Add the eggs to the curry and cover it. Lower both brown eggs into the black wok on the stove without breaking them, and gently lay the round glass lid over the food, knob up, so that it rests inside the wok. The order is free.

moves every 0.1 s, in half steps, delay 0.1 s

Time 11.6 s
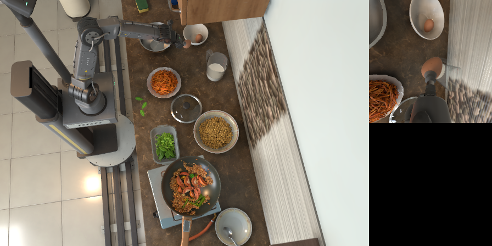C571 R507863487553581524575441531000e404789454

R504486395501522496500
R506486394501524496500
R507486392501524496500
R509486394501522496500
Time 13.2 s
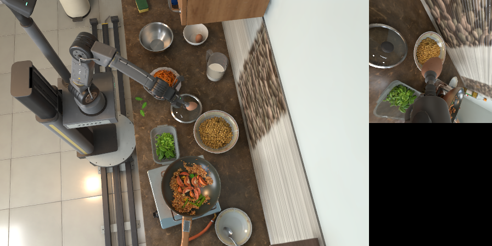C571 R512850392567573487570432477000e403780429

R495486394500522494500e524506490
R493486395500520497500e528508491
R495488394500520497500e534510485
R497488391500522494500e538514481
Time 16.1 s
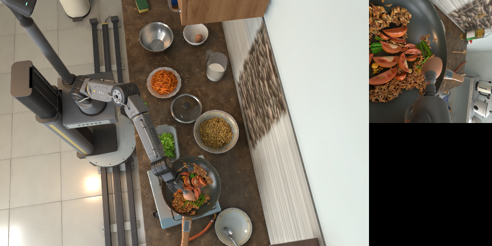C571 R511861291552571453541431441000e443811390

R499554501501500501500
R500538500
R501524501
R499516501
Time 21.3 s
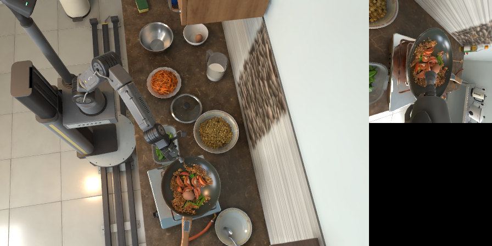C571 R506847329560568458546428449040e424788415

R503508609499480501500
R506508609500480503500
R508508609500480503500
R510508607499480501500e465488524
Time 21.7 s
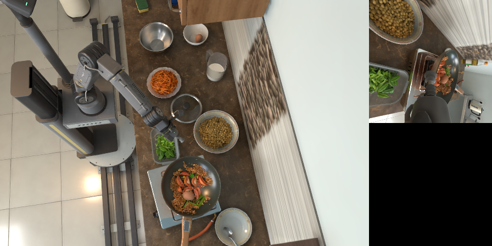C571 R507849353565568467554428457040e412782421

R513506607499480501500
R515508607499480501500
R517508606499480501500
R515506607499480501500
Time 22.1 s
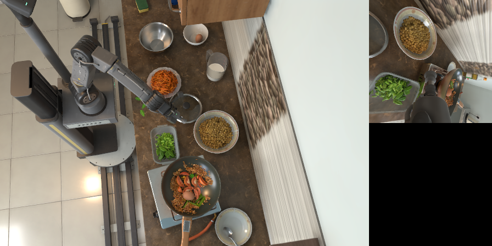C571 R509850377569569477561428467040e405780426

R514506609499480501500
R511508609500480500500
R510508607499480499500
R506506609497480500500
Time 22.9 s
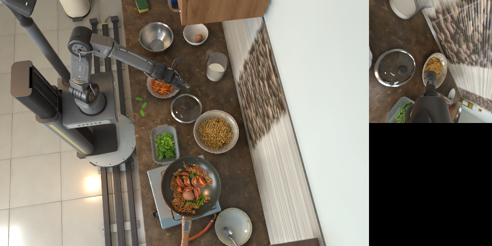C571 R513853425572569495568428488040e399781437

R487508608499480499500
R486506606497480500500
R483506609497480500500
R481508608500480500500
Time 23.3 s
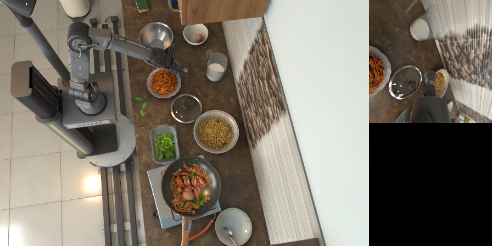C571 R510855449572569505569428500040e396782443

R483508606500480500500
R484508608497478500500
R486510609497478500500
R491514606499480501500
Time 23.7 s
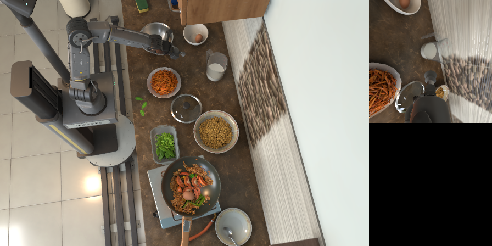C571 R506857472571569515568428511040e394784450

R501518605499480501500
R507526602497482503500
R511534597497484503500
R517542592497484506500
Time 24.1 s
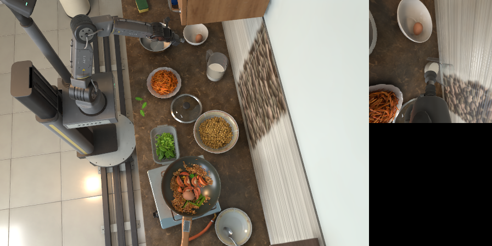C571 R506861496567571524567429523040e397789459

R524550582496486507500
R531562569497490509500
R535572556496492510500
R540576539496496510500e553568540
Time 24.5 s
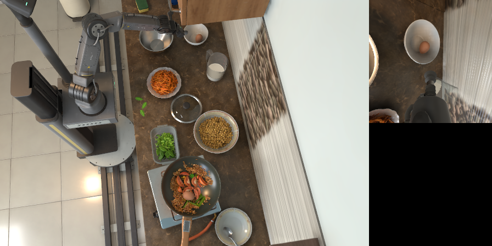C571 R510872514560575528568433531040e407800470

R538574526496498510500e550568535
R531558517496498507500
R521538510497500506500
R510520504
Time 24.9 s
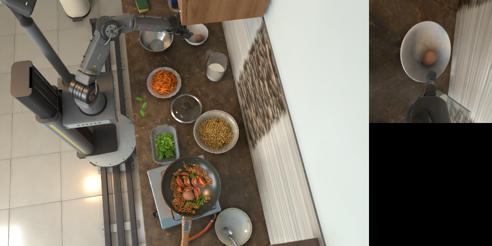C571 R519888521554580526572440535040e417814477

R504508501
hold
R500500500
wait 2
R507514504500500500460
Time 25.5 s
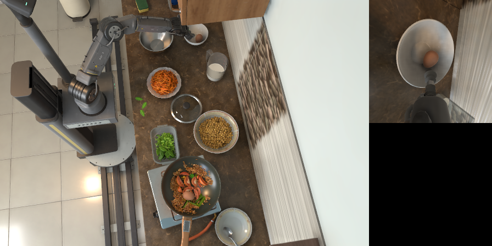C571 R520891521553581526573441535040e419817478

R517528511501500499500
R526536514
R526538514
R520532511
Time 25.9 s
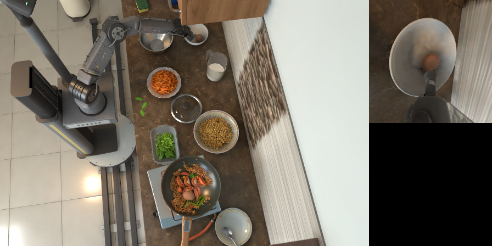C571 R523896523553580526572440535000e422822479

R516522507
R511516506501500499500
R510514504
R506508503
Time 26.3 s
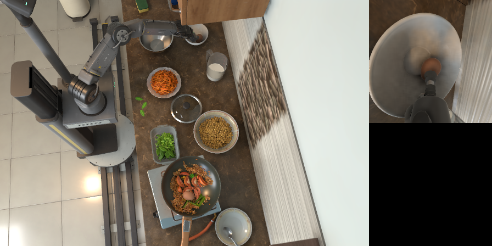C571 R527901525554580526572440535000e426828480

hold
hold
R499492499
R496474496
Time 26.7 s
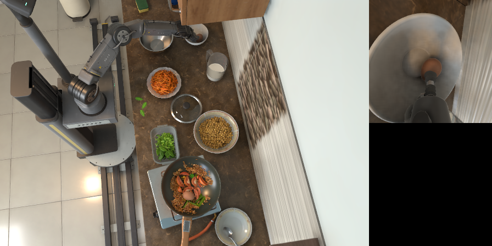C571 R527902526554580527572440535000e427829480

R491448494
R487432490500500497500
R480422486501502496500
R473416482504502493500
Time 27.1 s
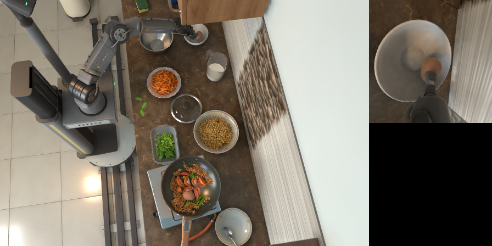C571 R526892524555579527571439535000e423822479

R467416476506504489500
R466422472504506487500
R467434476503506489500
R477452483503504491500
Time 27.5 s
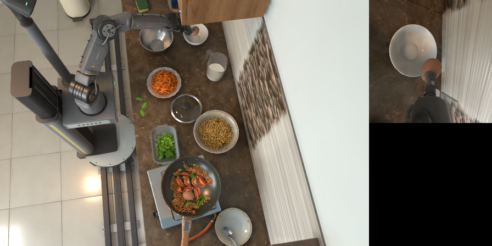C571 R519874519561574528567433530000e413807474

R489474492503502494500
hold
R500500500
hold
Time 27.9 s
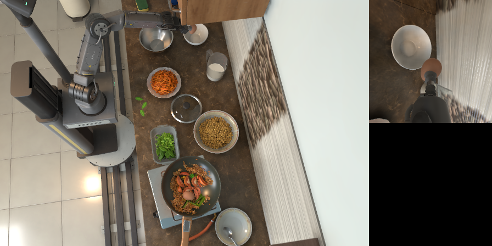C571 R516867517565570528565429528000e407802472

R501500496
R500496480500504500500
R501494459500508500500
R499488432501510501500
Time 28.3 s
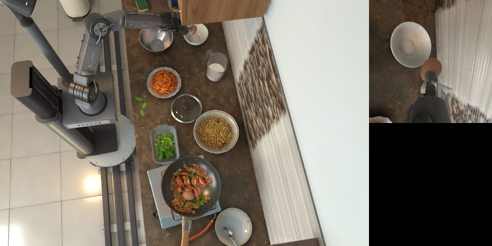C571 R516867514566570527565429526000e407802472

R502486409501514501500
R500484397501516501500
R500484394500518500500
R502484390501518499500
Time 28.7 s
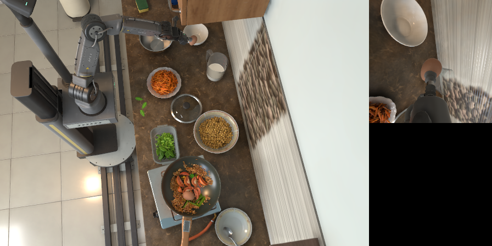C571 R516864494568570521568429518000e405795464

R502484392501518499500
R503484391501518501500
R503484391501518501500
R503484391501518499500
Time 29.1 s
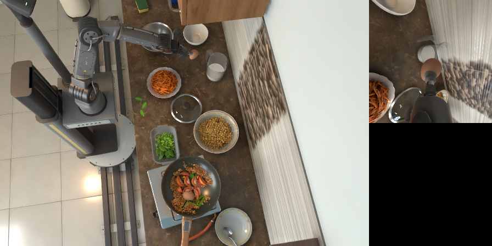C571 R516860470570570512570429508000e403788455

R506484391501518499500
R506484391500518500500
R506484391501518501500
R504484392501518499500e503492475
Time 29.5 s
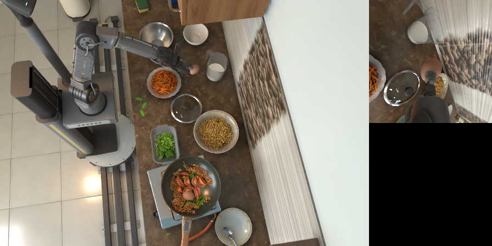C571 R517857446572570503570428498000e403784446

R506484391501518499500
R503484391501518499500
R502482390501518499500
R500484391500518500500
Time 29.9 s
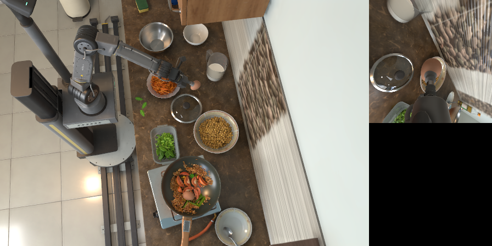C571 R518853422572569494568428487000e404782439

R502484392500518500500
R500484391501518499500
R497484391501518499500
R497484391501518499500
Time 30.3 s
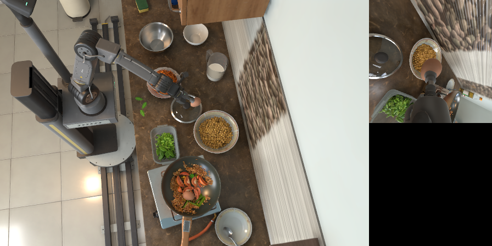C571 R518850397571569485565428477000e407782433

R499486393503518500500
R497486391503518500500
R497486391500518500500
R497486391500520500500
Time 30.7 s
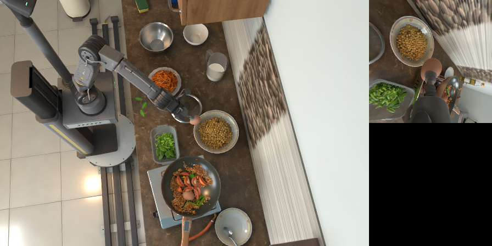C571 R518846373569569477561428467000e412783428

R499488393501520499500
R500488391501518499500
R499490390503518500500
R500492391503520500500e555534470
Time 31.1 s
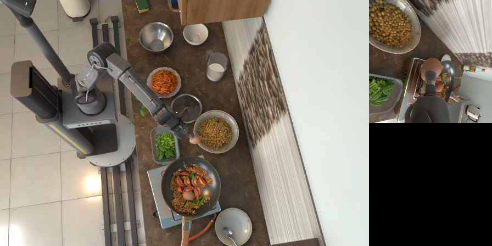C571 R518844349565569468556428458000e421787423

R500492391501520501500e556538465
R500494391501520501500e553540454
R500500391503520500500e550544446
R500514397503518500500e546548441
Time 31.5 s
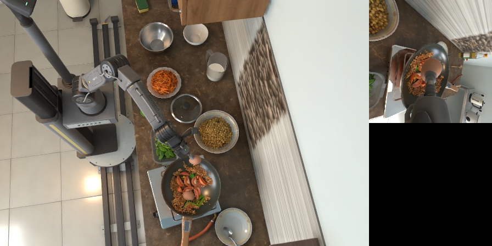C571 R518842325558571460549430448000e433795414

R500530405503516500500e540550442
R501552422501514499500
R501570442500510500500
R500580463500508500500
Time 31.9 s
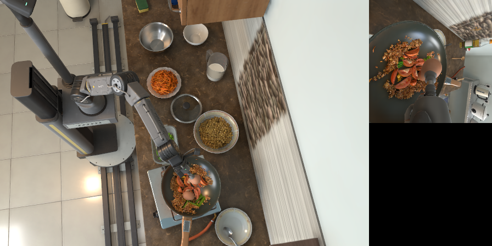C571 R518851306553572455543431441000e443806402

R500582480
R499572493
R500556500
R499538501
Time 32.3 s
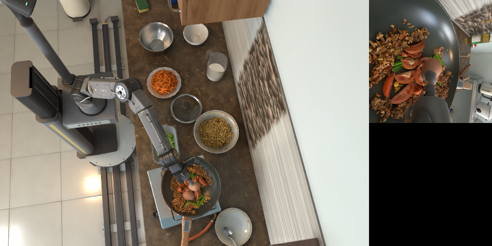C571 R518868302552572454541431440000e446812397

R500526500
R500520500
R500516500
R500510500
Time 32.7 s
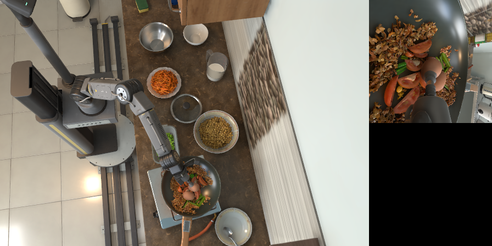C571 R518873302552571454541431440000e447813395

R500508500501500501500
hold
hold
hold
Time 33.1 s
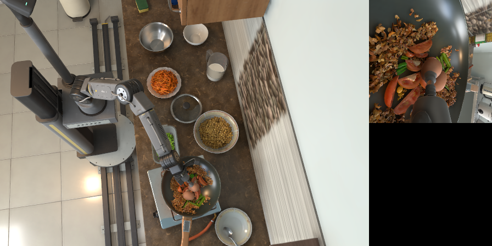C571 R518874302552572454541431440000e447814395

hold
hold
hold
hold
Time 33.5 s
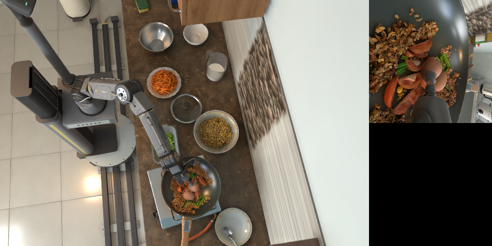C571 R518874302552572454541431440000e447814395

hold
hold
hold
R499504501500500500530
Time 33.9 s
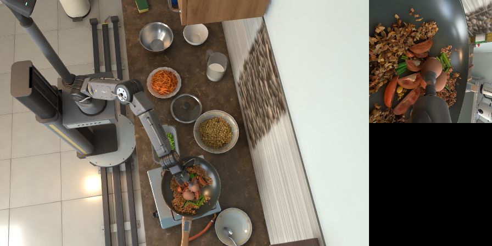C571 R518874302552572454541431440000e447814395

R499502501
hold
hold
R501500501
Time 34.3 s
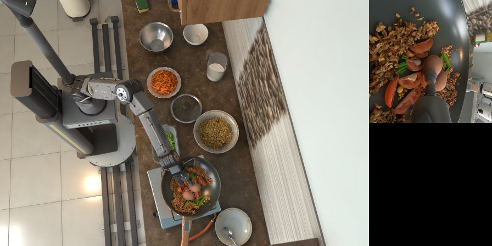C571 R518874302552572453541431440040e447813395

hold
hold
hold
hold
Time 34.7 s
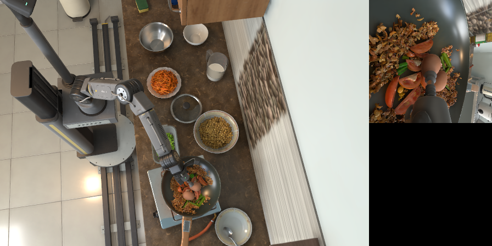C571 R518874302552572454541431440040e447813395

hold
hold
hold
hold
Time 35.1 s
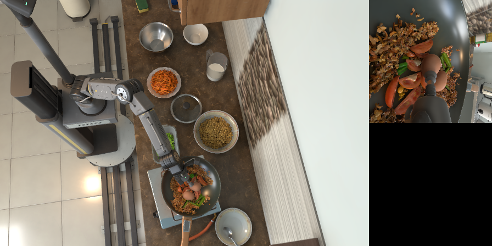C571 R518874302552572454541431440040e447813395

hold
hold
hold
hold
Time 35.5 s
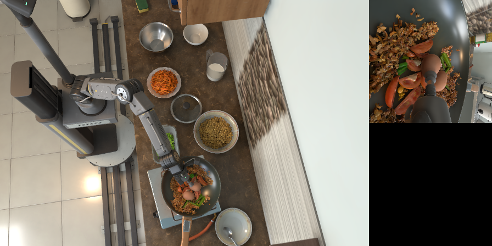C571 R518874302552572454541431440040e447813395

hold
hold
hold
hold
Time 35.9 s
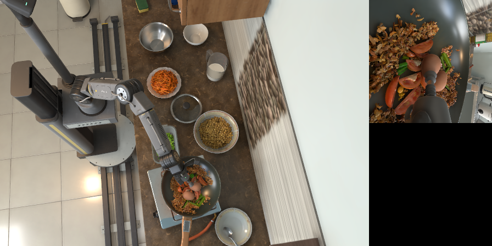C571 R518874302552572454541431440040e447813395

R494482506
R486464511
R480450520
R479440524500498500500
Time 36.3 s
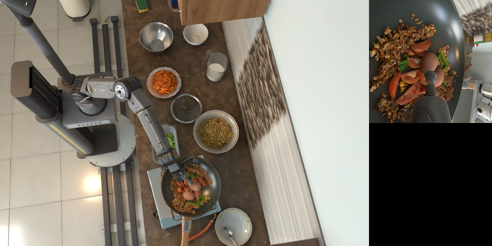C571 R516869304552572454541431440040e445811397

R482434538500496500500e472458540
R485432555499492499500e467452548
R490440576499486499500e457448553
R493452591499482499500
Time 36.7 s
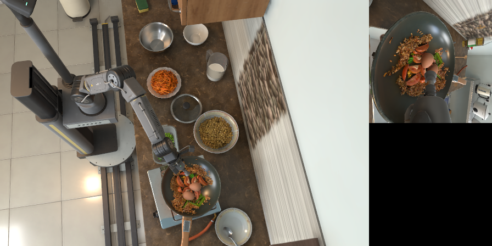C571 R512854314555571456543430443040e439801406

R497468600500480503500
R500482606502478510500
R501496607503474514500
R501506607504474516500
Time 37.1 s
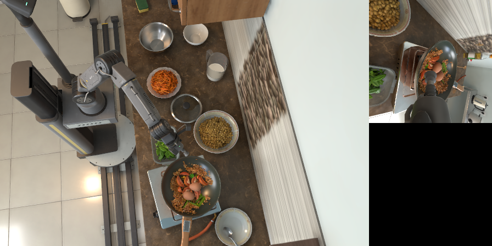C571 R511848337559573465555432451040e428791417

R500512606506474517500
R501514607504472518500
R501514607503472520500
R501514607503472520500
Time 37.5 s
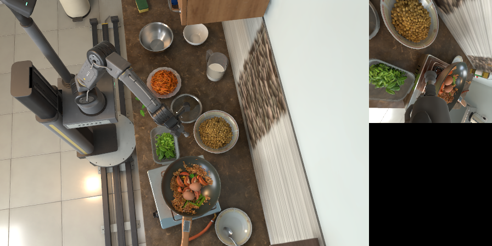C571 R511851360555581479572442462040e421787424

R501516607503472520500e486496531
R501516607502474518500e489500531
R501522605503474520500e496504530
R500530600503474523500
